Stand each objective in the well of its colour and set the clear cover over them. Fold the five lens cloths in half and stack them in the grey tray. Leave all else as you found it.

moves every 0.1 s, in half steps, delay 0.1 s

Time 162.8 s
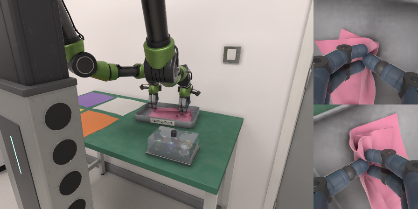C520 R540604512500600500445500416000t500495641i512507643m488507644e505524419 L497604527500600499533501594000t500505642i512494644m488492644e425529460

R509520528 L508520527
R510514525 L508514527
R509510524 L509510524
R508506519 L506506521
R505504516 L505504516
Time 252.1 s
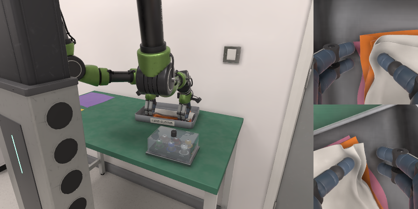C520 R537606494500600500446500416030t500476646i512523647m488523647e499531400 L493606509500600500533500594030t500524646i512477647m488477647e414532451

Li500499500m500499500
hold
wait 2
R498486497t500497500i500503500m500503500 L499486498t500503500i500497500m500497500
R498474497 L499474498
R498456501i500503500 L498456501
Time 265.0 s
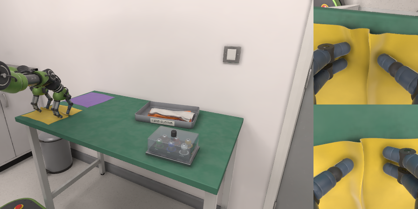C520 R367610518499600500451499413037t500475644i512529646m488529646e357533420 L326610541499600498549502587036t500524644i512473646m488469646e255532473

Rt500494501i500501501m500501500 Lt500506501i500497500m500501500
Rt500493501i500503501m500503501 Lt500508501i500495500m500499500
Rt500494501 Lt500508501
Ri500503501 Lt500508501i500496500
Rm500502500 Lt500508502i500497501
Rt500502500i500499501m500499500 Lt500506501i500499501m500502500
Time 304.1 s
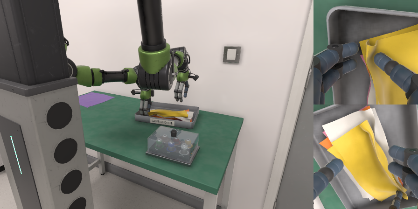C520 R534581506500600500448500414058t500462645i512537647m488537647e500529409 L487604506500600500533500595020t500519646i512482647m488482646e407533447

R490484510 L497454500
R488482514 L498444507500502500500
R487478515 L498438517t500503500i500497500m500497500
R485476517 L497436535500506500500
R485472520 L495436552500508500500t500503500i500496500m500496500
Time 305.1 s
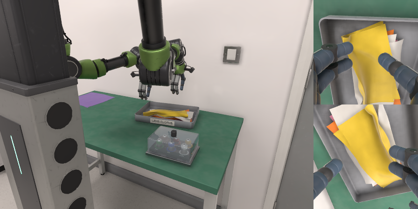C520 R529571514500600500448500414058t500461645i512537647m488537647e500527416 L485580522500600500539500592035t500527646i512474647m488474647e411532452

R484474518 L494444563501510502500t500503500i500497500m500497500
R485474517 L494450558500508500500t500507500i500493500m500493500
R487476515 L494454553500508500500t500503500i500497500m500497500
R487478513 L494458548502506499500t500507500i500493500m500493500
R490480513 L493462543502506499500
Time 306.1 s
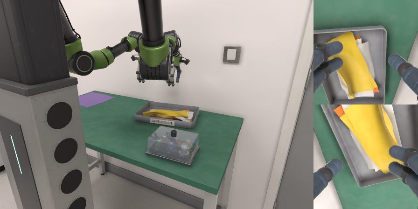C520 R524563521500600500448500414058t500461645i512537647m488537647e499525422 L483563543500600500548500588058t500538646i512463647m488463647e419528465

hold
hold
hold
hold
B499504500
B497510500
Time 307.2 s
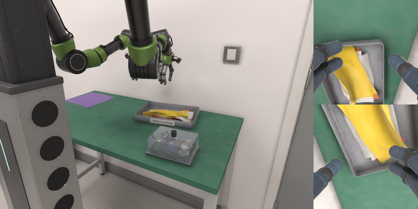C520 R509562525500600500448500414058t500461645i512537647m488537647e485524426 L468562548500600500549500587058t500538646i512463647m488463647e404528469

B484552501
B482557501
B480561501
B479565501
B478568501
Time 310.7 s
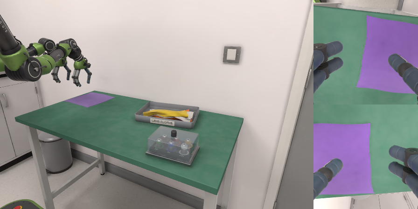C520 R386576557500600500450500414058t500461645i512537647m488537647e363537458 L345576580500600500548500588058t500538646i512463647m488463647e282541500

Re502536506 L500522497e504536505
hold
hold
R500500497
hold
hold
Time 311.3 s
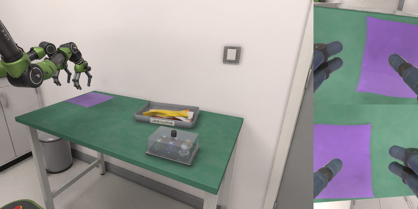C520 R386579557500600500450500414058t500461645i512537647m488537647e363541458 L345579579500600500548500588058t500538646i512463647m488463647e282545500

R506508508 L506508508
R512516519 L514516522
R522526531 L523526536
R529534541500498500500 L529532546
R535542551 L536542556
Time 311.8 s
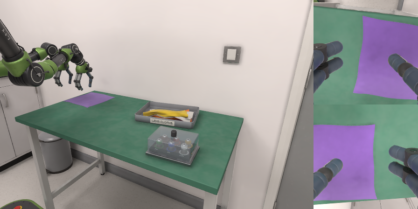C520 R389582561500600500450500414058t500461645i512537647m488537647e365539462 L347582583500600500548500588058t500538646i512463647m488463647e285543504

R539548556500498500500 L541546565500502500500
R540550560 L543550568
R541550559500498500500 L543548568
R538548554 L539548563500500500500
R533548548 L536548556
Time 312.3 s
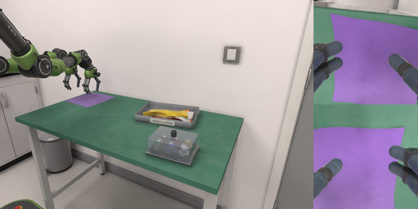C520 R397593573500600499451499413059t500461645i512537647m488537647e370531475 L356592597499600499548501587058t500538646i512463647m488463647e294536516

R526550536 L528550542500500500500
R517550525 L521550530
R510548513 L511550517
R504542505 L506546508
R500536500 L501540502
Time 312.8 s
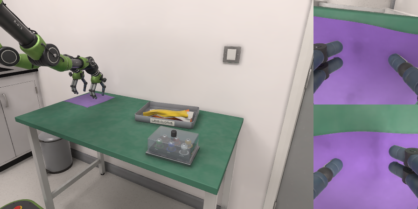C520 R401604580500600499451499413059t500461645i512537647m488537647e373521485 L361603605499600498548502587058t500538646i512463647m488463647e301528525

R500530497 L499532498
R499524496 L499524498
R499518496 L498518497
R499512496 L499512496
R499508496 L499510496
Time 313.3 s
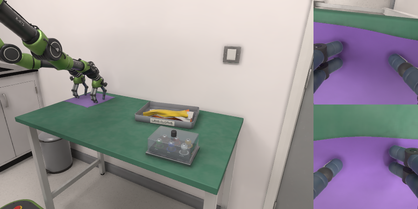C520 R402610581500600499451499413059t500461645i512538647m488537647e374516489 L361609606499600499548502587058t500538646i512463647m488463647e302526526

R498508494
Lt500501500
hold
hold
Rt500503500i500498500m500498500 Lt500498500i500502500m500502500
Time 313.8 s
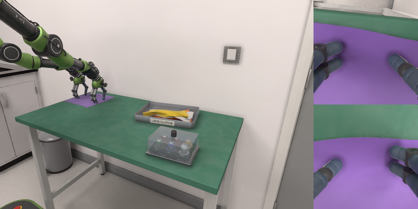C520 R402610581500600499451499413059t500461645i512538646m488538647e375514491 L361610606500600499548501588058t500538645i512463647m488463647e302525527

Rt500508499i500494499m500494499 Lt500494499i500505499m500505499
Rt500513498i500490499m500490499 Lt500491499i500507499m500507499
Rt500513498i500489499m500489499 Lt500491499i500507499
Rt500514497i500486498m500486498 Lt500487498i500510499m500508499
Rt500507499i500487499m500488499
Rt500502500i500490499 Li500506500m500506500
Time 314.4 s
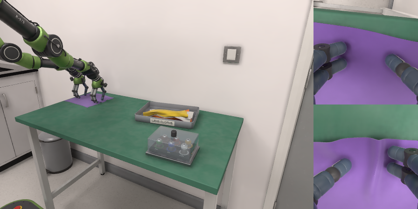C520 R401610580499600498451498413038t500477643i512533645m488532646e375514491 L362610606500600500548501587043t500530644i512470646m488471645e303525527

Rt500489503i500500501m500502501 Lt500496500
Ri500501502m500504502 Lt500499501m500502501
Ri500501502m500504502 Li500502500
Rt500495501m500503501 Lt500501501i500502500
Rt500498500m500503501 Lt500502501
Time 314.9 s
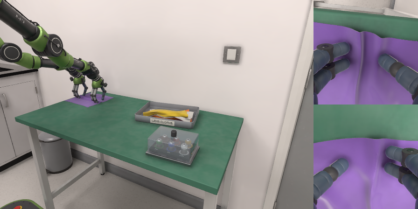C520 R402610581500600499451499413047t500468645i512534647m488532647e375514491 L361610606499600499548502587035t500524644i512472646m488472646e303525527

Rt500502500i500499500m500499500 Lm500501500
Rt500507499i500495499m500495499 Lt500504501i500499500m500500501
Rt500511498i500492499m500492499 Lt500506502i500498501m500498501
Rt500511498i500491499m500491499 Lt500507502i500497501
Rt500506499m500492499 Lt500508502m500497501
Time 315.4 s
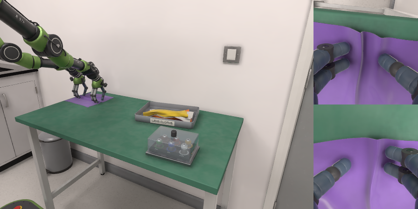C520 R401610580499600499451499413037t500476644i512531646m488530646e375514491 L361610606499600499548501587036t500525644i512472646m488472646e303525527

Rt500501500 Lt500509502i500497501
Rt500498501i500494500m500495500 Lt500510502m500496501
Rt500497501i500495500 Lt500511501i500496500m500495500
Rt500497501i500496500m500497500 Lt500511501
Rt500492501i500499500m500502500 Lt500511501
Ri500499501 Lt500511502i500497501m500496501
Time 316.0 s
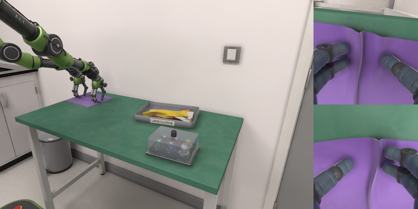C520 R401610580499600499451498413037t500475645i512531646m488529646e375514491 L361610605499600499548501587042t500529645i512470646m488470646e303525527

Rt500493501m500502501 Lt500511502m500497501
Rt500497501i500496501m500500501 Lt500501500i500500501m500501500
Rt500503500i500498500m500498500 Lt500494499i500505499m500505499
Rt500508498i500495499m500495499 Lt500488497i500509498m500509498
Rt500512497i500491498m500492498 Lt500487497i500510498m500510498
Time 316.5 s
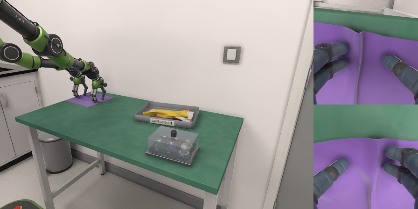C520 R402610581500600499451499413044t500471645i512533647m488530647e375514491 L362610606499600499548501587042t500529645i512470646m488471646e303525527

Rt500515495i500486497m500487497 Lt500484495i500513497m500512497
Rt500512497m500487498 Lt500490498m500508499
Rt500510497i500485498m500487498 Lt500495500i500510499m500506500
Rt500505500i500488499m500493499 Lt500501502i500506500m500501501
Rt500500501i500490500m500498500 Li500503501
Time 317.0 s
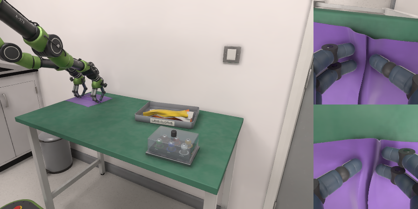C520 R401610580500600499451499413015t500489640i512526645m488516644e375514491 L361610605499600498548502587015t500513641i512480644m488481644e303525527

Rt500497502i500493500m500501501 Lt500504502i500501501m500500501
Rt500496502i500494500m500502501 Lt500507503i500498502m500497502
Rt500496502i500496500m500503501 Lt500509503i500497502m500495502
Rt500496502m500503501 Lt500510502i500496501
Rt500496502i500497501 Lt500510502i500496501m500495501
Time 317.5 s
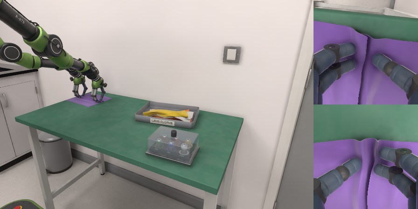C520 R401610580500600499451499413019t500485644i512525645m488518645e375514491 L362610606499600499548502587022t500519644i512479646m488480646e303525527

Rm500502501 Lt500510502m500495501
Rt500497501i500497501m500502501 Lt500509502i500496501
Lt500509502m500495501
Lt500509503i500496502
Ri500497500 Lt500509503i500496502m500495502
hold
Rt500498501m500502501 Lt500502501i500500501m500500501
Rt500497501 Lt500495499i500505499m500504499
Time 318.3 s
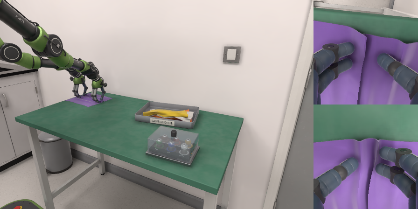C520 R401610580500600499451499413023t500482645i512525646m488519646e375514491 L362610606500600499548501587029t500523645i512478647m488476647e303525527

Rt500500501i500499500m500500501 Lt500489497i500509498m500509498
Rt500503499i500497500m500498500 Lt500484494i500513496m500513496
Rt500506498i500494499m500495499 Lt500487495
Rt500505498 Lt500495499i500510498m500505499
Rt500506498i500493499m500494498 Lt500500501
Rt500507497i500490498m500491497 Lt500502502i500504500m500500501
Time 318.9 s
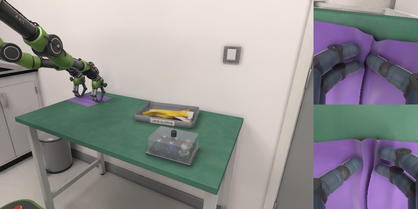C520 R401610580500600499451499413017t500487643i512525646m488518646e375514491 L361610605499600498548502588007t500510641i512484645m488487644e303525527

Rt500511495i500486497m500489496 Lt500499500i500506499m500502500
Rt500511495i500484496m500490497
Rt500511494i500483495m500490496 Lt500494498i500510498m500505499
Rt500508497i500488497m500492498 Lt500492497i500512497m500507498
Rt500504499i500494499m500493498
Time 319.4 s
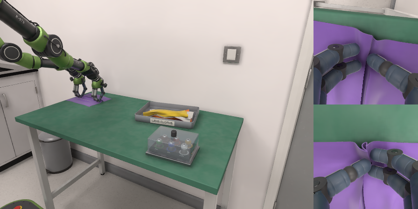C520 R401610580500600499451499413000t500498638i512512643m488509643e375514491 L361610605499600498548502588004t500509642i512486645m488488644e303525527

Rt500501501i500497500m500495499 Lt500495498i500507498
Rt500502500m500494499 Lt500495499i500506499
Rt500502500
Rt500506498i500493498m500491497 L497504500t500491496i500510497m500509497
Rm500490497 Lt500489495i500511496m500510497
Rt500511495i500489496m500487495 Lt500486492i500515494m500513495
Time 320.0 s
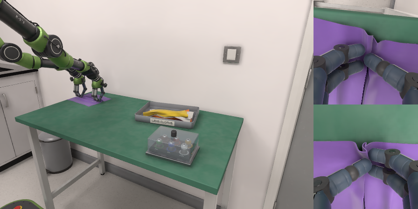C520 R401610581500600500451499413000t500499640i512512644m488509644e375514491 L362610605499600499548502587000t500506642i512492644m488492644e303525527

Rt500511494i500488496m500486495 Lt500486492
Rt500512493i500487495m500485494 Lt500487493i500514494m500512495
Rt500512493 Lt500487493i500514494
Rm500485494
Lt500486493
Li500515494
Lm500513494
Lt500486492
Rt500513493 Li500516493
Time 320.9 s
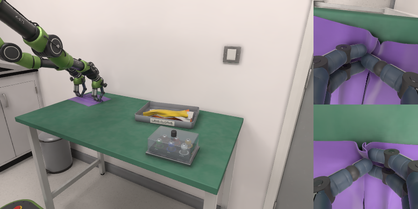C520 R401610580500600500451499413000t500500640i512511644m488509645e375514491 L362610605499600499548502588000t500503641i512493645m488494644e303525527

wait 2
R500502497i500487494m500484493 L497502500
R500500497 L497500500
R500496497 L499496498t500486492
R499492496i500486494 L499492498
R499486496 L499486498
R498482494 L498482497t500486492m500512495
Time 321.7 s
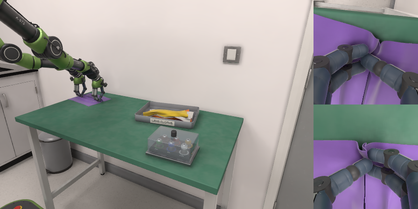C520 R401609581500600499451499413000t500499640i512510644m488507645e374517489 L362609606499600498548502587000t500502641i512495644m488495643e302526526

R498476494 L498478497t500486492
R498474494m500485493 L499476496i500514493m500511495
R499472496 L500472497t500486492
R499470496 L500470497
R499470496t500514492 L498470497
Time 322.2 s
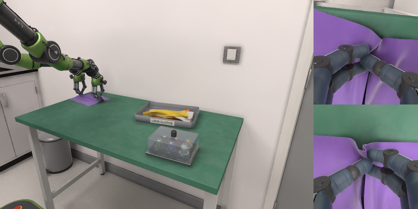C520 R401605581500600499451499413000t500499641i512510644m488507645e373521485 L362604605499600499549502587000t500501640i512497644m488497643e301528525

R499470496 L498470497m500511495
R499478496 L498478497
Rm500485493 Lt500507505i500498503m500497503
Lt500505505i500499503m500499503
hold
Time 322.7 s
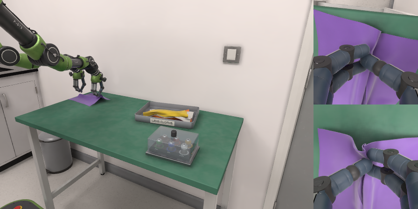C520 R401601580500600499451499413000t500499641i512510644m488507645e372523483 L362601605499600499548502587000t500504644i512495646m488495646e300529524

Lt500495498i500506497m500506498
Lt500486492i500513493m500513494
Lt500492496i500508496m500507496
Lt500500501i500502500m500501500
Lt500501501i500501500
Lt500502501i500499500m500499500
L501498502m500499500
L502498503t500511501i500490500m500490500
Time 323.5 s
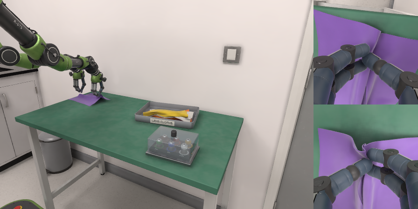C520 R401601580500600499451499413000t500499641i512510644m488507645e372523483 L362601605499600498548502587000t500504644i512496646m488496646e300529524

L502498503t500510501i500492500m500492500
L501500502t500510501i500491501m500491501
L502500503m500496500
L502502503t500508500i500491500m500491500
L502502503t500504500i500496500m500496500
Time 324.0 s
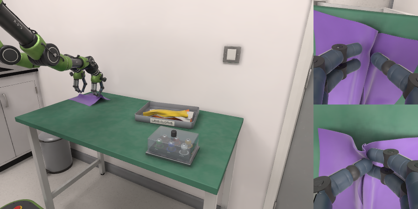C520 R401601580500600499451499413000t500499641i512510644m488507645e372523483 L362601607499600498548502587013t500517646i512486647m488486647e301527525

L502504503t500507500i500492500m500491500
L504504502t500502500i500498500m500498500
L504508502t500508500i500491500m500491500
L504510502
L501514502
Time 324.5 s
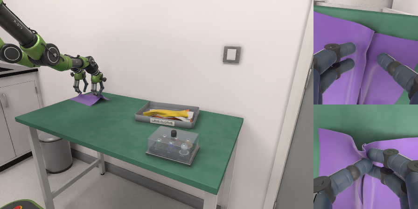C520 R401601580500600499451499413000t500499641i512510644m488507645e372523483 L363603608499600498549502587032t500526646i512476647m488476647e303525527

L500514500
L499518498
L498520497
L498520497
L498518497
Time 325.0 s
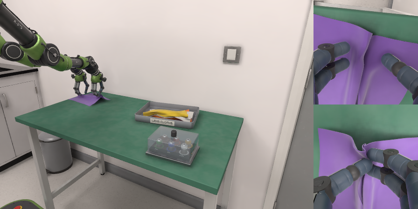C520 R401601580500600499451499413000t500499641i512510644m488507645e372523483 L363607608499600498548502587040t500529646i512472647m488472647e304523529

L499516498
L500512497
L499510496
L499506496
L498506494
